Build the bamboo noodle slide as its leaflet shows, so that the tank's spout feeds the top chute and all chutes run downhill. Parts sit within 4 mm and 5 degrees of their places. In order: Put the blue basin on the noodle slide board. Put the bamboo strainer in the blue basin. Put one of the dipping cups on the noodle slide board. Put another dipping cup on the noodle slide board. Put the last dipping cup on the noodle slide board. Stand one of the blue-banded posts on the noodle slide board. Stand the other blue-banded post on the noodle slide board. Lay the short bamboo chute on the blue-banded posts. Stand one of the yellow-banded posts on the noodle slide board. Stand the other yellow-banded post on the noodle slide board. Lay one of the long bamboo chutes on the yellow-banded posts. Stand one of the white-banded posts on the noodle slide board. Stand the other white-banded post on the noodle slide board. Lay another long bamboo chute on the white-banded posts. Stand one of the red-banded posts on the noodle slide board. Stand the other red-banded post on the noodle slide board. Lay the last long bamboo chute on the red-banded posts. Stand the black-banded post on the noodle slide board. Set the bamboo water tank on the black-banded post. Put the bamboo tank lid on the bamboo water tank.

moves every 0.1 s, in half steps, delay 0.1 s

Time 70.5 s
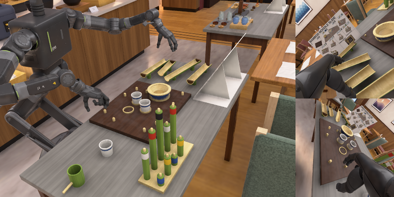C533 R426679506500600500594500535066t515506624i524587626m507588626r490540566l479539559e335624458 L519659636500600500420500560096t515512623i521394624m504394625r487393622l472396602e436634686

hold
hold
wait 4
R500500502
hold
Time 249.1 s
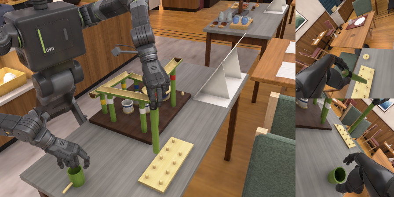C533 R420679415500600500600500501072t515503625i524591625m506590625r490541566l478539559e321622432 L497624431500600500466500594019t515471624i524437625m507437625r490457556l478458551e482560531

hold
hold
hold
R501496506
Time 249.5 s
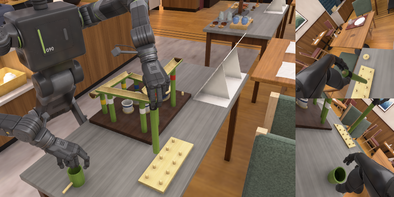C533 R420679415500600500600500501072t515503625i524591625m506590625r490541566l478539559e321622432 L497624431500600500466500594019t515471624i524437625m507437625r490457556l478458551e482560531

R501496508
R501496506
hold
hold
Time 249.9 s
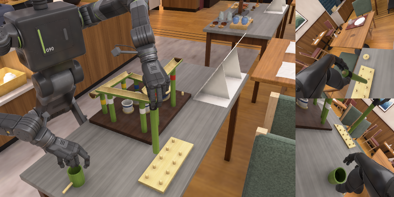C533 R420679416500600500600500501072t515503625i524591625m506590625r490541566l478539559e321622432 L497624431500600500466500594019t515471624i524437625m507437625r490457556l478458551e482560531

R500504502500502500500
R500514500
R500528500500502500500
R500534502t500502500i500497500m500497500
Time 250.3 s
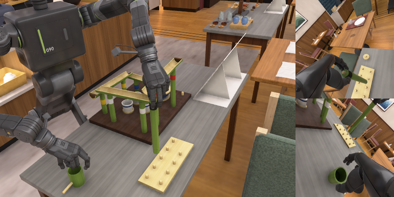C533 R420681416500600500600500500072t515503625i524591625m506590625r490541566l478539559e322623432 L497624431500600500466500594019t515471624i524437625m507437625r490457556l478458551e482560531

R501530504t500504500i500495500m500495500
R500520502i500495500m500495500
Rt500504500i500495500m500495500
Rt500503500i500495500m500495500
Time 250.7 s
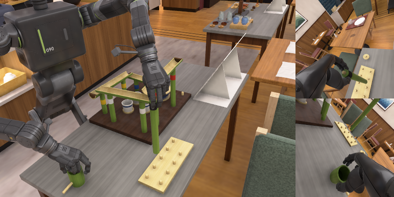C533 R420686416500600500600500500064t515506625i524585625m506585625r490541566l478539559e322625433 L497624431500600500466500594019t515471624i524437625m507437625r490457556l478458551e482560531

Rt500504500i500495500m500495500
Ri500495500m500495500
Rt500504500i500495500m500495500
Rt500504500i500495500m500495500
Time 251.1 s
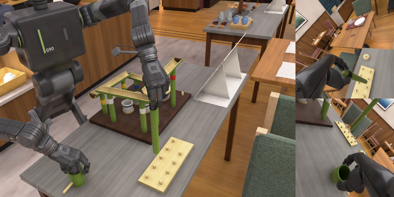C533 R420686416500600500600500500053t515510625i523578625m506578625r490541566l478539559e322625433 L497624431500600500466500594019t515471624i524437625m507437625r490457556l478458551e482560531

Rt500499500i500495500m500498500
Rt500500499i501500500m500499500
Rt500506500i500499500m500498499
R498494502t501512500i499498500m500496499r500500497l501500498
